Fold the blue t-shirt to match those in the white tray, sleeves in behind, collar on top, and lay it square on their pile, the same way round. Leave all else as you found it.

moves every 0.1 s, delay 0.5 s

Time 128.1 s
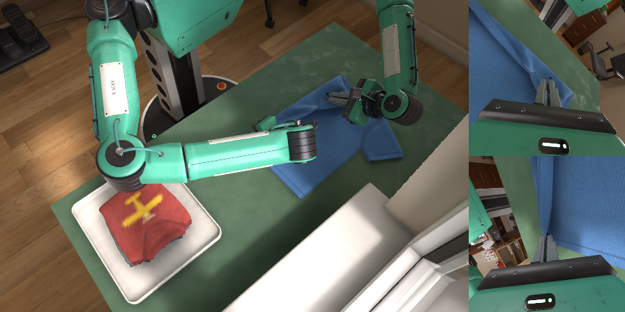C561 R506705387455571554545570446004e440657343 L563698415447558563546457578004e594641472

R499498502 L497499507e501498502
L498499506e501500502
hold
R499499501 L499499502
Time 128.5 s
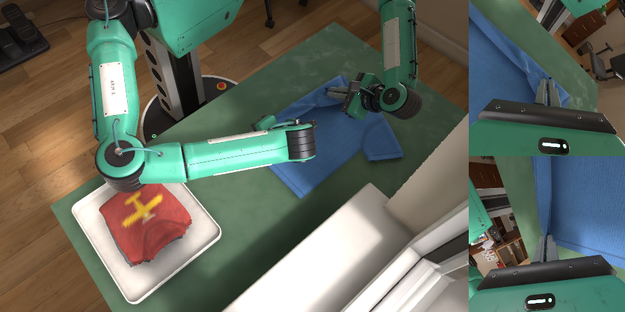C561 R506705388455571554545571446004e439657343 L562697419447557563546457578004e596641475

L499499501
hold
hold
hold
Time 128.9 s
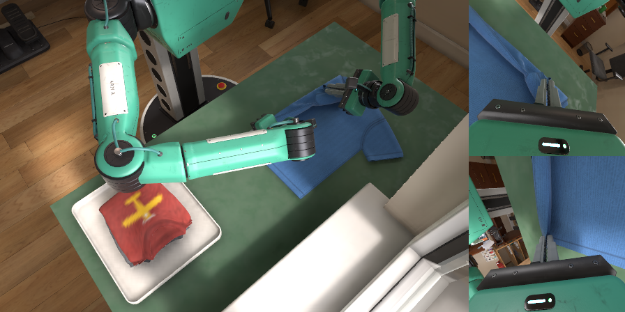C561 R506705388455571554546571446004e439657343 L561697421447557563546457578004e596639477

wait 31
R499499501499500499500 L497496503499500498500
R498498502498500498500 L495492505497500497500
R498497503497500497500 L494489507496500496500
R498497503496500497500 L494489507495500496500
R498498503496500497500 L493489508495500496500
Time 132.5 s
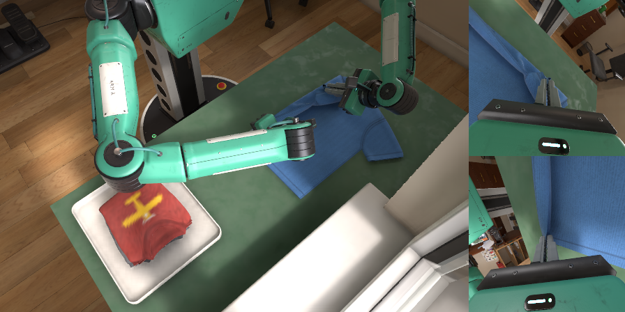C561 R506705388455571554545571446004e439657343 L561697421447557563546457578004e597639477

R498498503496500496500 L492489508494500495500
R497497503495500496500 L492489509494500494500
R497497503495500495500 L491489510494500494500
R497498504495500495500 L490491510493500494500
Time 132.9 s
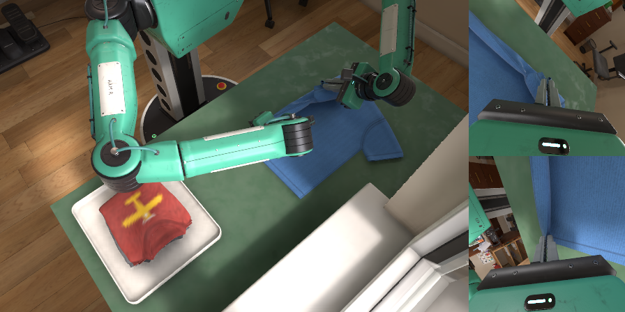C561 R505704389458575551548566443004e437656342 L559693423451564559544459580004e598635481

R497498504494500495500 L490492510493500494500
R497498504494500495500 L490493511493500494500
R497498503494500495500 L489494512492501493500e501486513
R497499503494500495500 L488496512492500493500e501485515
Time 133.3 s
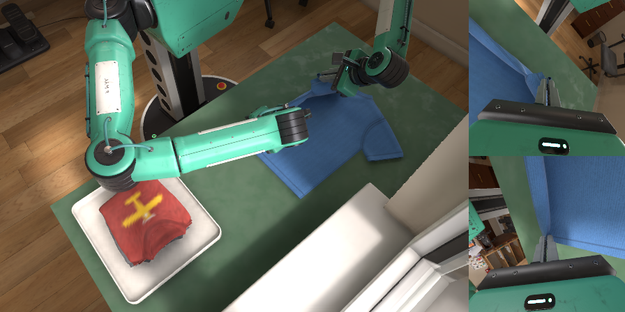C561 R504703390462581545552559438004e435654342 L556689427456572553541463584004e600629487

R497499504494500495500 L488498512492500494500
R497499504494500495500 L489501512493500494500
R497499503494500495500 L489501512493500494500
R497500503494500495500 L489502512493500494500
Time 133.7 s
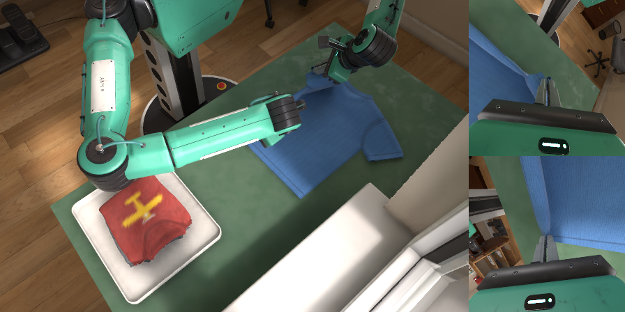C561 R503703391468587538556549433004e432652341 L552686432464582544538470587004e601623494

R497501504495500495500 L489504512493500494500
R497501504495500495500 L489505512494500494500
R497501503495500495500 L489506512494500495500
R497501503495500496500 L490507512494500495500
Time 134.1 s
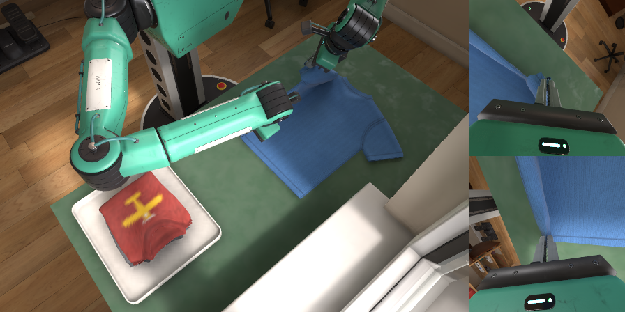C561 R502703393475592530559539429004e430650341 L547686437472589535536476590004e602619500

R498501503495500496500 L490507511494500495500
R498501503495500496500 L491508510494500496500
R497501503496500496500 L491508509495500496500
R498501502497500497500 L492508509496500496500
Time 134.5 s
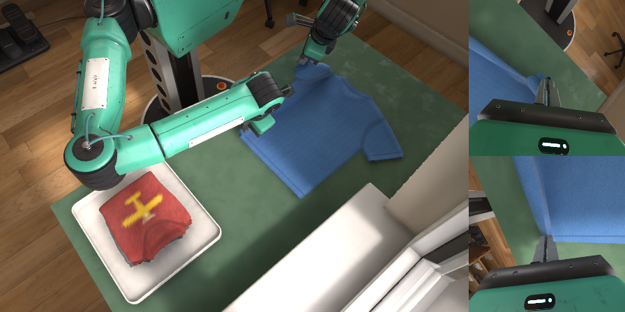C561 R501704394482596522561529427004e428649341 L542689442480595526534482592004e602616504

R498501502497500497500 L493508508496500496500e499496501
R498501502497500497500 L494508507496500497500
R498501502497500498500 L494507507496500497500
R499501501498500499500 L496504505
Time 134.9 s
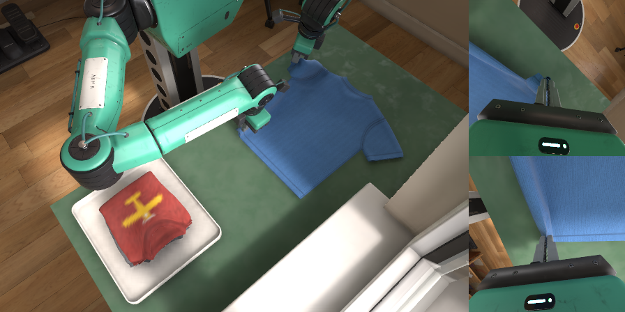C561 R500704395487598516563520425004e426649341 L539692446486597517533488594004e603615507

hold
hold
hold
hold
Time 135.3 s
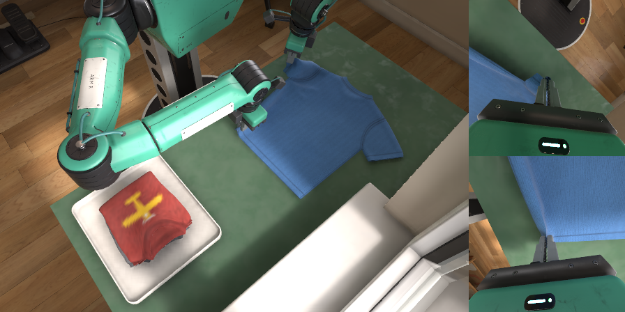C561 R500705396491599511563515424004e426649341 L536696449491599512533492594004e602614507

R500498500501500501500 L501497498501499501500
R501498500502500502500e503498500 L503494496502499502500
R501499500502500502500e503498500 L505493495503500503500
R501499499503500502500 L506493495503500504500
R501499500503500503500 L506492494504500504500
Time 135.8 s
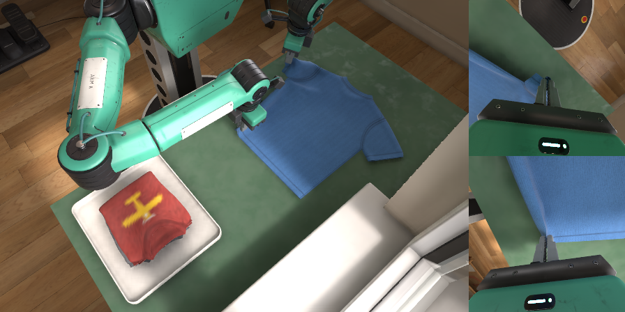C561 R499705396491599511564514424004e426649341 L536696449491599511533492594004e602614507

R501498500504500503500 L506492493504500504500
R502498499504500503500 L507493492505500504500
R502499499504500504500 L508493492505500504500
R502499499504500504500 L508493492505500504500
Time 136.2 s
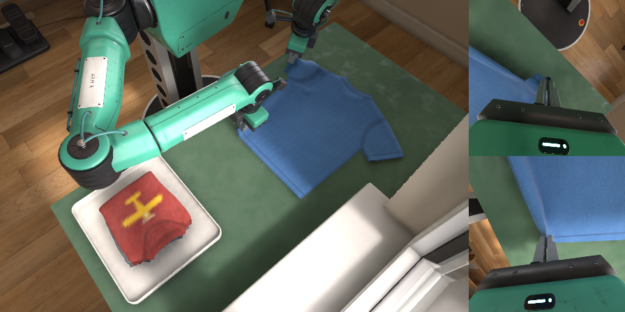C561 R500705395488598515563519425004e426648341 L538694447487598515533490594004e603615507

R502499499504500504500 L509494491506500505500
R501499499505500504500 L509495490506500506500
R502499499505500504500 L510496490507500506500
R502499499505500505500 L511496490507500506500
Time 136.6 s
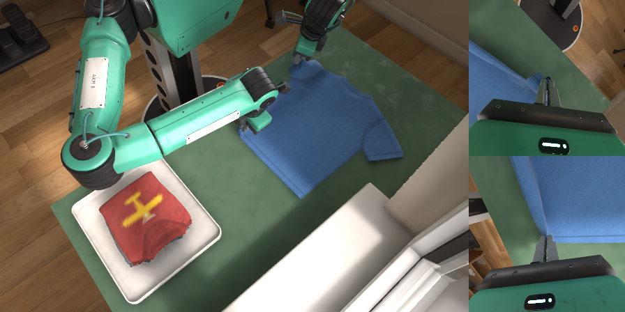C561 R501705395483596521562527426004e428649341 L541691443481596523533485593004e603616506

R502499498505500505500 L512496489507500506500e498506486
R502499498506500505500 L512497489508500507500e498507485
R502499499506500505500 L511498489508500507500e498509484
R502499499505500504500 L511501489507500506500
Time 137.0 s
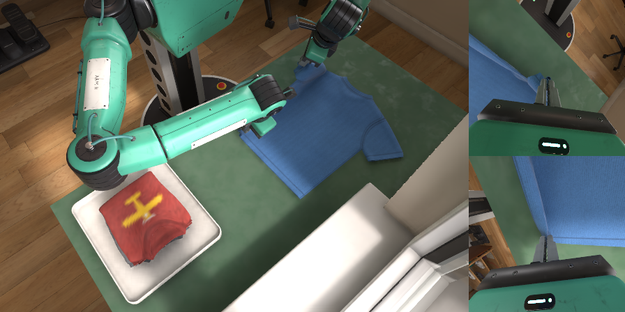C561 R502705394477593528560536428004e430650341 L545689439473591531535479591004e603619502

R501500498505500504500 L512503489507500505500
R501500498505500504500 L512506489507500505500
R502500498505500505500 L511509489506500506500
R502499498504500505500 L510510490506500506500
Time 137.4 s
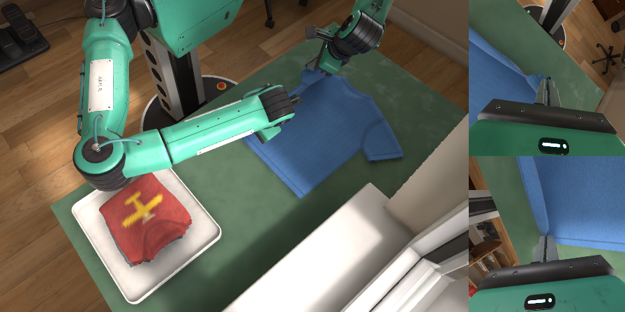C561 R503704393470589536557546432004e432652341 L550688434464584542537472588004e602622496

R502499499504500504500 L509510491506500505500
R501500499504500504500 L508509492506500504500
R501500499505500504500 L507509493505500504500
R501500499504500503500 L506509494504500504500
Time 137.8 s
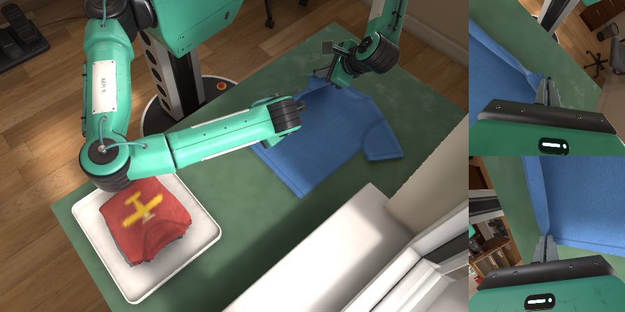C561 R504705392465584542554555436004e434654342 L555691428457575550540466585004e601628489

R502500499504500503500 L505509495504500503500
R502500499504500503500 L505508496503500502500
R501500499503500503500 L504508496503500503500
R501500499503500503500 L503508497503500503500
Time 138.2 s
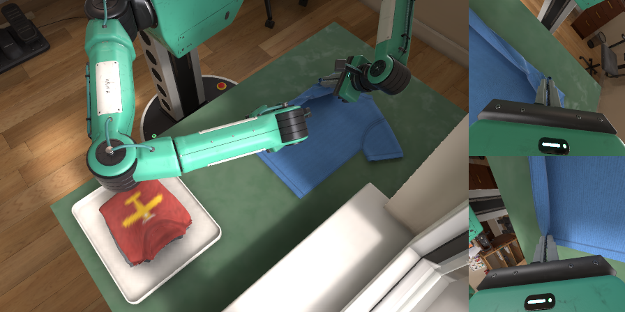C561 R505705391460578548550562440004e437656342 L559695424452568556542462582004e599634483

R501500499503500503500 L503507497503501502500e494507488
R500500500503500503500 L502506498503501502500
R500500500502500502500 L501505498502500502500
hold
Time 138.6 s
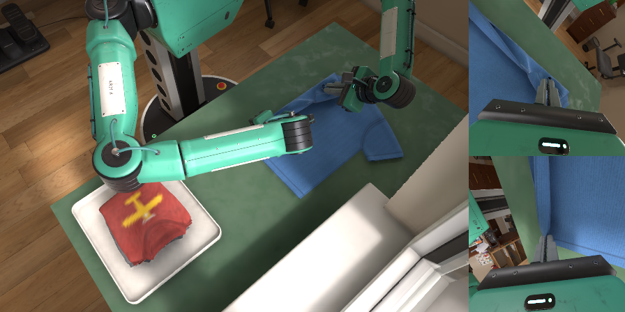C561 R506705390457574552547568443004e439657343 L561699422449562560544459580004e598639479

L500500501
hold
hold
R500499500500500500515 L500499501501500500515
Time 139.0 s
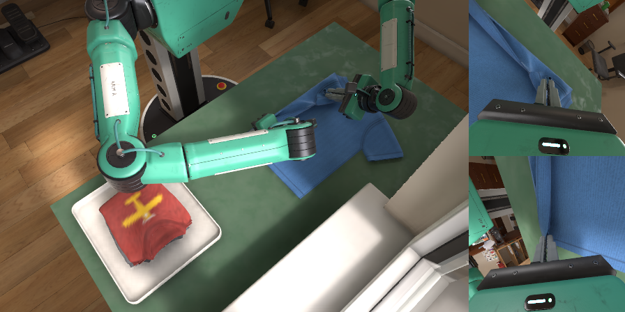C561 R506705389454570555545572446004e440658343 L563702420447558562546458578004e596642475

R500499501501500500508 L500499501501501500506
L499500501
L499500500
R501499499 L501499499
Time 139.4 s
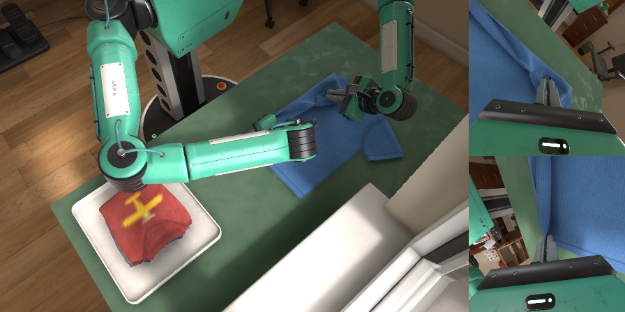C561 R506705389454570555545572446004e440659343 L563702420447558562546458578004e596642475

R503499497e506496501 L503499497
R504499495e507493501 L504499496
R505499494e507492501 L505499495
R506499493 L506499494500500500503
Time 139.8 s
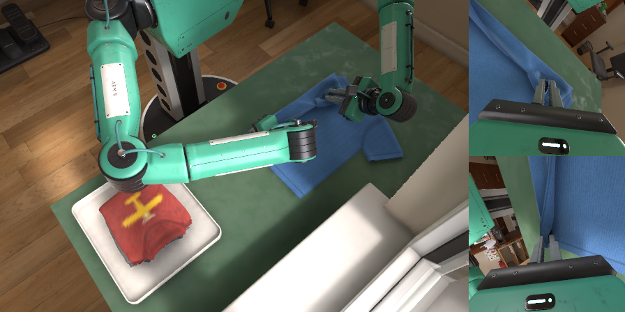C561 R506705389454569556545572447012e440659343 L563702420448557563547457577010e596642475

R506499493499500500504 L506500493500500500506
R506499493 L506499493e492498487
R507498492500500500506e510493502 L507498493500500499507e491494486
R507497492e511489503 L507497492e489493484
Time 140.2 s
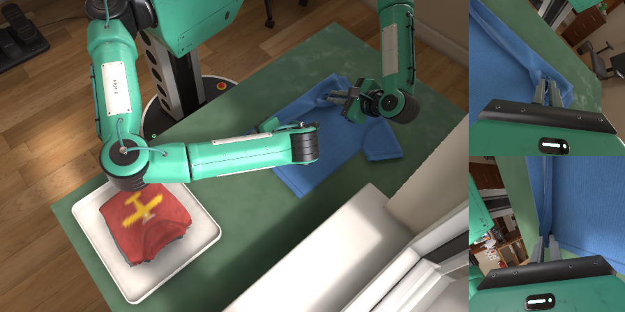C561 R508705387454569556544572447012e442656343 L564702418448557563547457577010e594643473

R508496492499500500506e511490503 L508497491499500500506e487491482
R508495491498500499500e510493503 L509495491498500499500e488490485
R509492490498499498500 L508493491498500498500e489492487
R509489490497500497500 L508490491497500497500
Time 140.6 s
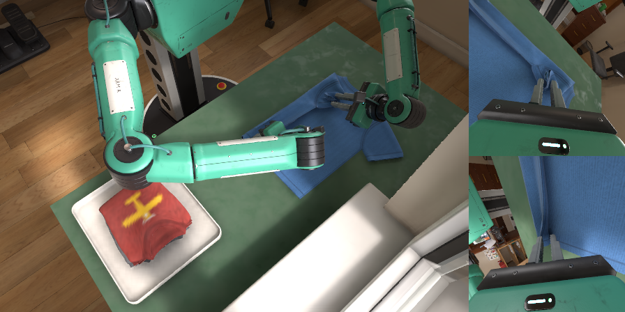C561 R511705383454569556544572447022e445654344 L567702414448557563546457577023e592642469

R509486491495500496500 L509489490495500496500
R509483490493500494500 L509486490494500494500
R509480491493500494500 L508483491493500493500
R508479491493500494500 L507482492493500494500
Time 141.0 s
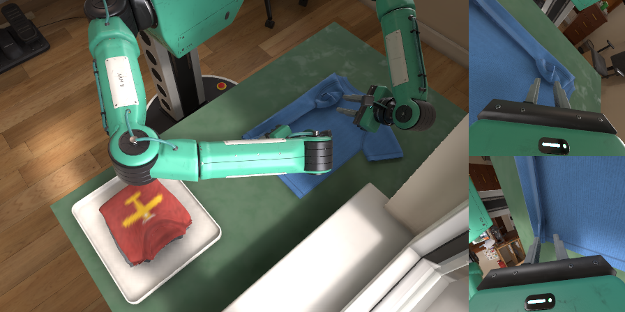C561 R515703379454571554545571446028e448650345 L571700410448559562546457578029e587637464

R507480492493500494500 L507483492493500494500
R506483493494500494500 L506486494494500495500
R504486495495500496500 L505488496495500496500
R502492498497500498500 L503494498497500497500
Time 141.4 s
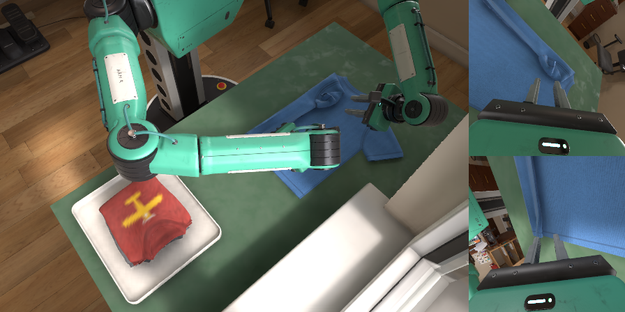C561 R519697374460578548550562440028e448645345 L575695405453567557543461582029e586632463

hold
L499499501
hold
hold
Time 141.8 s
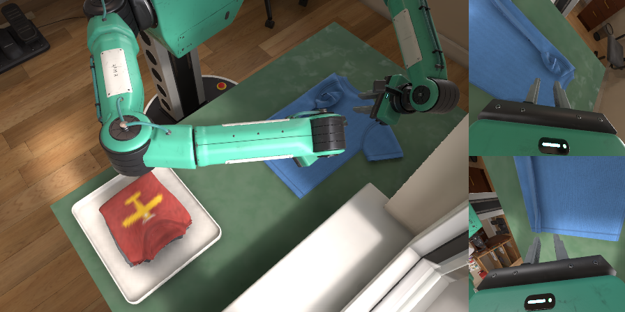C561 R521690371466585541554553435028e447640345 L578689402458575551540465585029e586627465

hold
R499499502 Le497501496
L499499502
hold
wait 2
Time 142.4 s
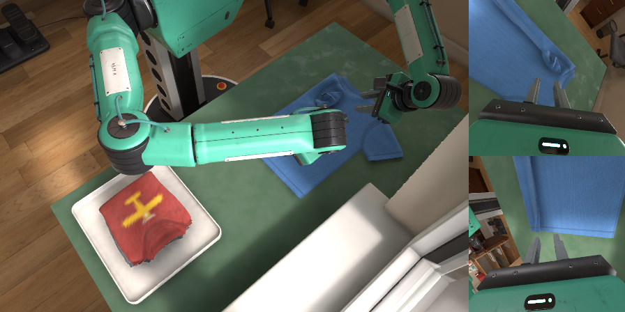C561 R522689371467585540555552434028e447639345 L578689402459576550540466585029e586626465

R495499506498500498497 L495500507497502500500
R491500512497500497500 L489500514495504499496
R488500516496500496500 L486500519494504498500
R487501517496500496495e488495497 L485500520493505497494e510486523
R487503518495500496500 L484502521492505497500e510485526
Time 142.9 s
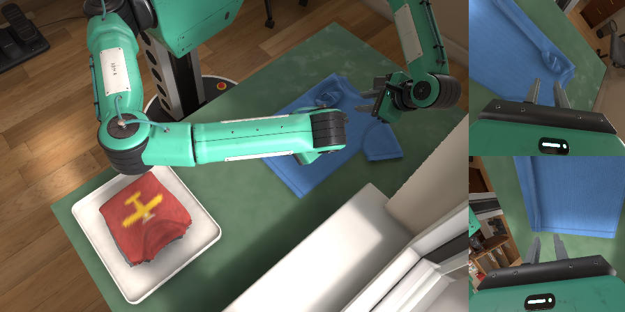C561 R522689371467585540555552434028e447640345 L578688402459576550540466585029e586625465

R486504519494500495496 L482503522491506497497e509485526
R486505519494500494500 L482505523490507497500
R486506518494500494496 L483506523489507497497
R487507517493500494500 L484507521489507497500
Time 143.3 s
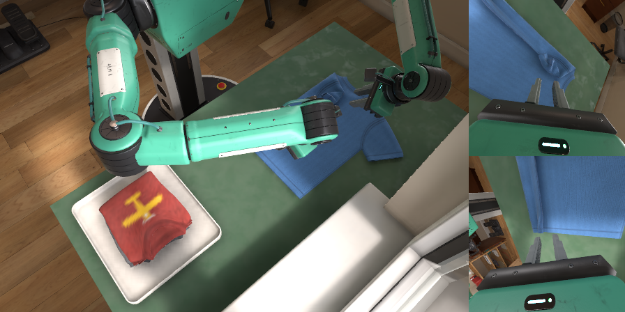C561 R518690376470589535557546432019e441638343 L574689408463581546544471585022e591619475

R488509515493500494497 L485508519489508497500
R491509512494500494500 L486508517490508496500e505494520
R492510510494501494500 L487509515490507496497e504496517
R493510508495501495500 L490510513492507497500e503498513
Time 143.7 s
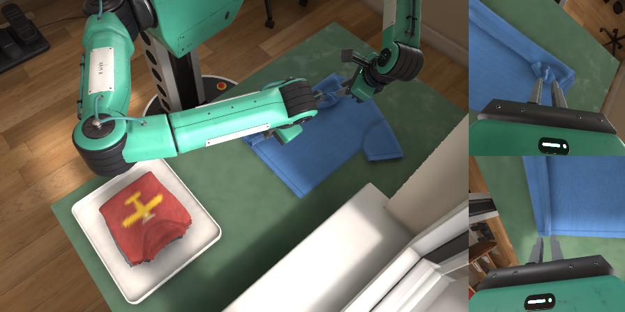C561 R512692384477594527560535428011e435637342 L566691417471588537551481584016e595614487

R495511506496500497500 L491512511493507497500
R496513505496500497500 L492514510494507497500
R496514505497500497503 L493515509495506497500
R497513504497500498503 L495514507495505497500
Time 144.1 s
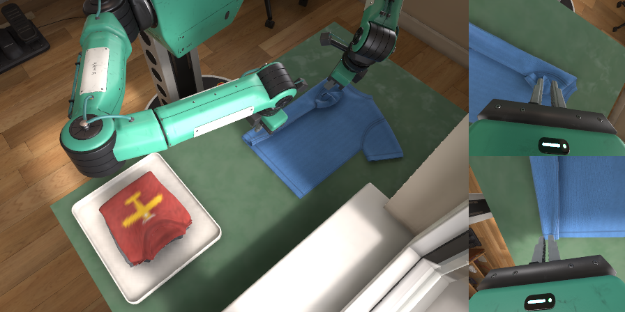C561 R508696389486597517563522425007e431637342 L560695425480595525560491580013e598611496

R498512503497500498500 L496513505495505497500
R498511502498500498497 L497512504496504498500
R499509501498500498500 L498510503497503499500
R500506499 L501506499
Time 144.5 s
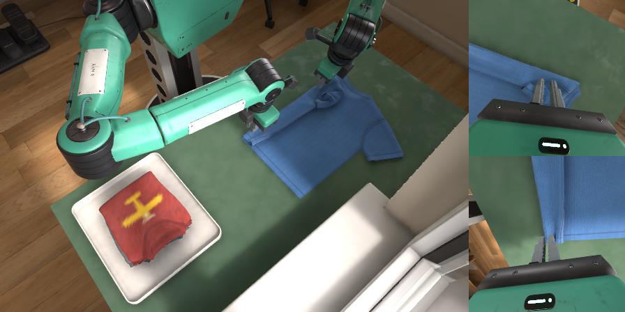C561 R506702392491599511563514424007e430639341 L557701430486597517567497574014e599611500

R501502498 L505503496500501500497
R502500497500500500497 L508500493
R503500497 L509499492501500501500e499502493
R503500497500500500507 L510499491502500502500
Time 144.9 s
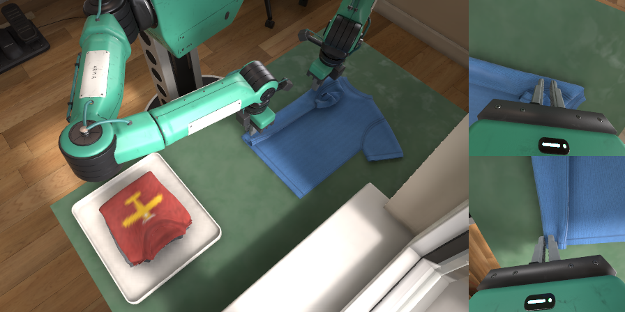C561 R505707393494600507564510423005e430641341 L555707431490599512572499569014e600613501

R503500497 L510500490
R504500496 L511500489502500501500
R504499496 L512499488502500501503
R504499496 L513499487502500502500
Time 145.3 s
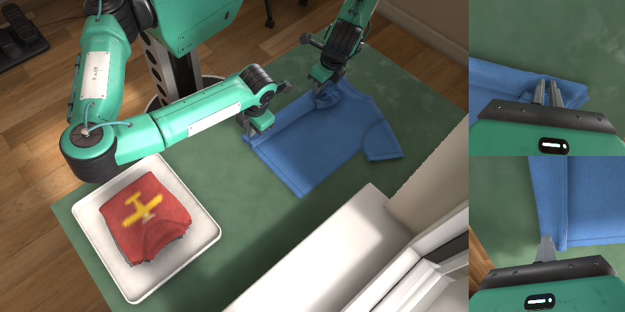C561 R506708392495600507564509423000e430641341 L558708429490599511573500568011e600614499

R504499496 L513500488
R504499495 L513500488501500501497
R504499495 L513499488502500501500e497505488
R504500496e503498501 L512499489502500502496e497505488
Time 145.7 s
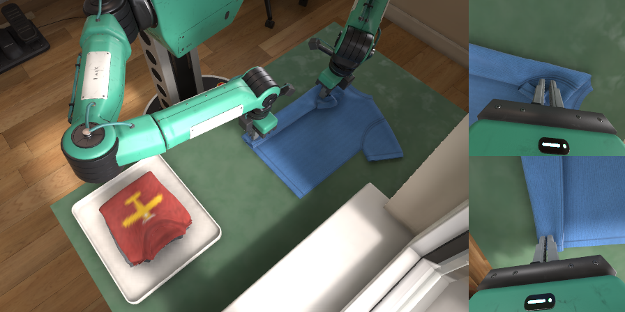C561 R508709390494600507564509423004e430641341 L563708424488598515573499568011e600617496

R504500496 L511499489501500502509
R503499497 L510500491501500501500
R503499497 L509500492501500501500
R502499497 L508499493501500501500
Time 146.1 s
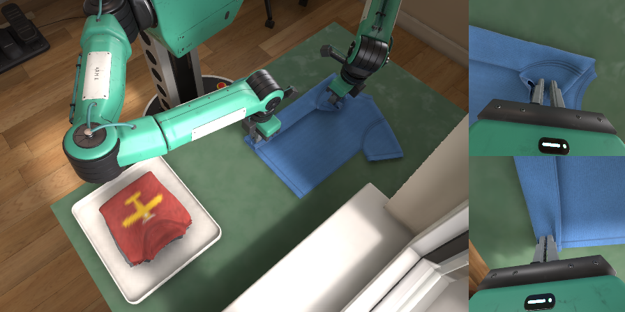C561 R509708387494600507564509423004e431642341 L568708418485597517573499568014e599619492

R502499498 L506499494
L503499497
hold
hold
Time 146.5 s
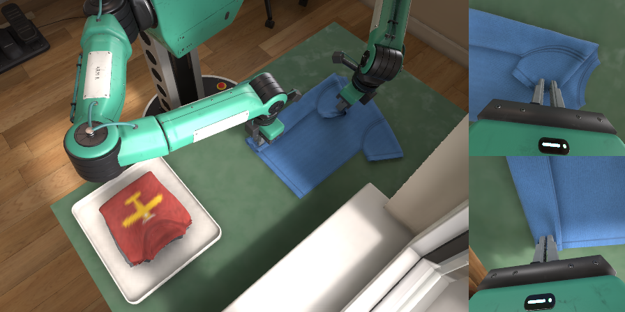C561 R511709386494600507564509423004e432641342 L573708414483596520573499568013e599622488

R497500503 L500497501500502500500
R494500506 L500495500499504500500
R493499507 L500493500498505500500
R495499507 L500492500498506500500
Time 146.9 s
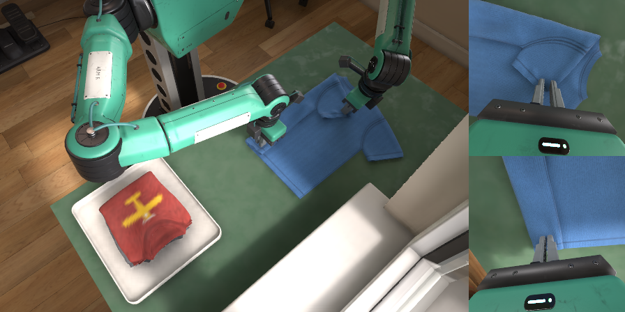C561 R512709385494600507564509423004e432641342 L575708411482596521573499568013e598623487

R497499505 L501492500498507500500
R498499503 L501493499498508500503
R498496501 L502494499498509500500e499498499
R499493501500500500504 L502494498497510500500e499498498
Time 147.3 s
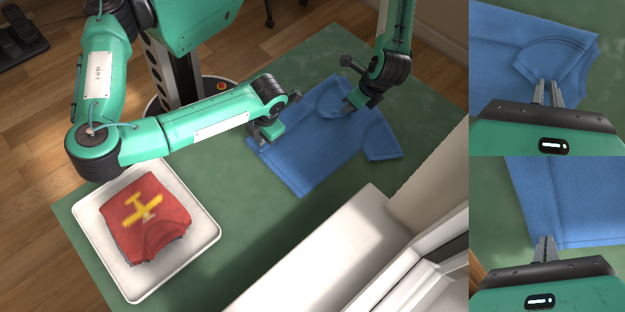C561 R511709386495600507564509423004e431641341 L576707411483596520576500565013e598622487

R500490500 L503494495496512500500e499500497
R501489500500499500504 L506494492496514500504e499503496
R501489499 L508494489496515500500e498504492
R501489499500500500504 L510494487496516500503e497503491
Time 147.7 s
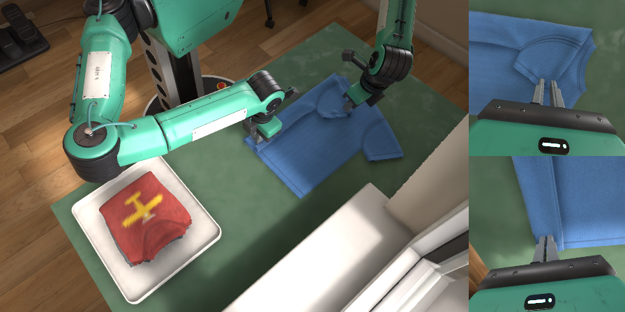C561 R510709387495600507564509423004e431641341 L576704411485597519582502557016e598621488

R502491497499500499500 L512494485496516500500
R505494494499500499503 L513494483496516500500
R509495489498500499500 L514495481496517500500
R512495485498500498504 L514496481495517499505
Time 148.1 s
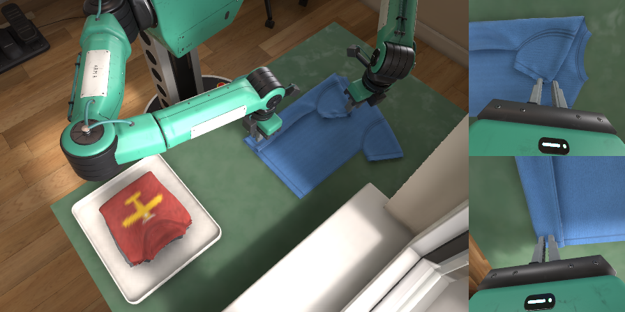C561 R510705387495600507564509424007e431639342 L578702408488598517592505540020e598621487

R515495482 L513497482495517499500
R517496479498500499504 L513497484495517500500
R518496477498500499500 L512498486496517500500e496506489
R519496476498500498504 L510500487497517499500e495506488
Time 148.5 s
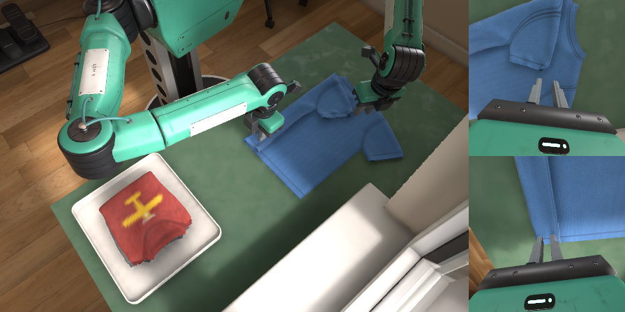C561 R511702385495600506564507424014e431637342 L584700400490599514598507516023e597623483

R518497477498500498500 L509501488497516499500e495506488
R517498479498500498500 L509501489497516499500
R515498482 L509501490498516499500
R513498484498500499500 L508503490498515499500
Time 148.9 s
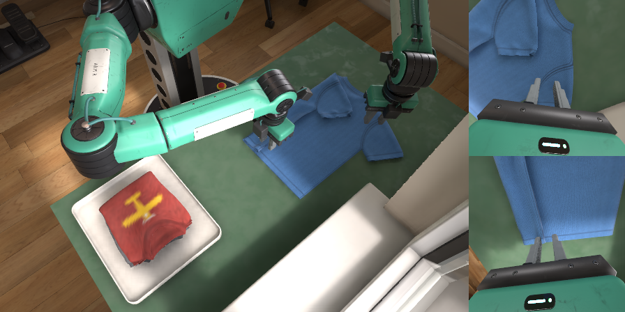C561 R518700376497600503564504424022e433637342 L589699392493599509599508490028e595626479

R511500486 L507504491498514499500
R510501488e509500502 L507503492497514499500
R510502488e509500502 L507503492497514499500
R510503489 L506505493498513499500
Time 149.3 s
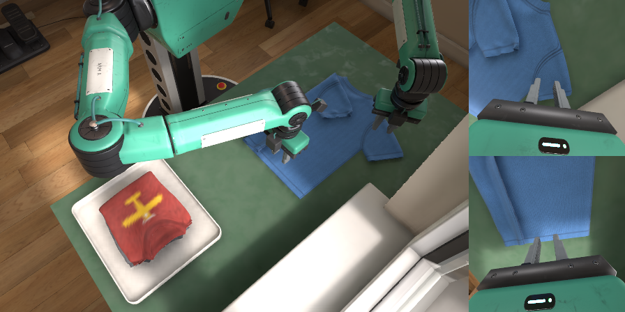C561 R526699366500600501565501424026e436637343 L594700387496600507594506466028e593628475

R509505490 L505505494499512499500
R508506490 L505505495499511499500
R508506490 L505504495498510499500
R508507491 L504504496498510499500
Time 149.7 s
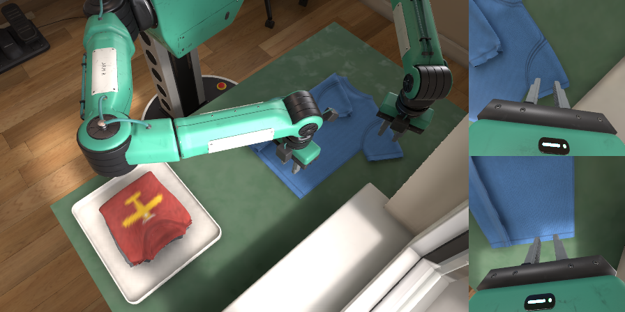C561 R531700360500600500565500424026e440637343 L597701382498600504584504446028e592631472

R507508492 L503504496498509499500
R506508493 L502503497499507499500
R503504496 L501501499499504500500
hold
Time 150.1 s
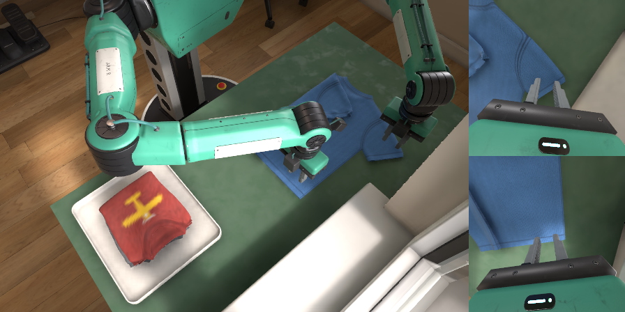C561 R534702355500600500565500424026e443639344 L599704379499600503573502432028e592634470

L500499501500500500500
R500499501
hold
hold
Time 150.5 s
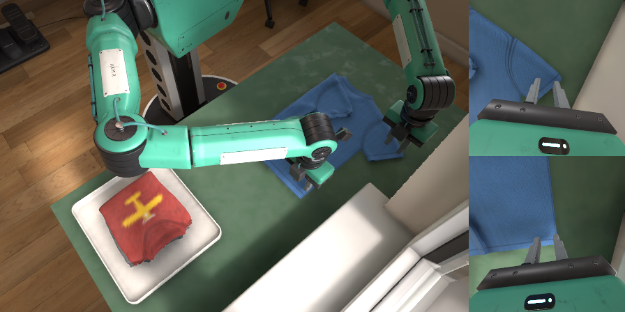C561 R538706351500600500564500424026e445641344 L601706377500600501564500424028e591636469

hold
R500500501 L500501502
R500504501 L499505503
R500507502500501500500 L499507504
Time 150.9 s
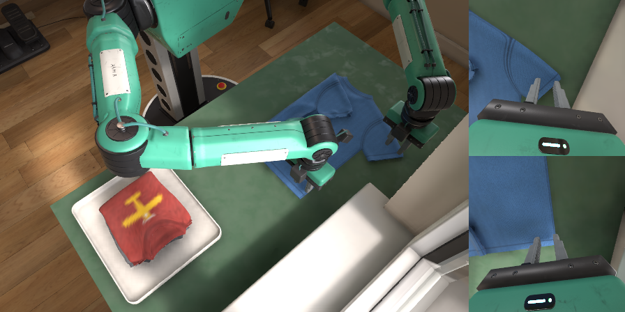C561 R538706351500600500565500424026e445641344 L601706377500600500564500423028e591636469

R500508502 L499508504
R500506502 L499507504499500500500
R500504502 L499504502
R500503501 L500502501
R500502501 L500502501
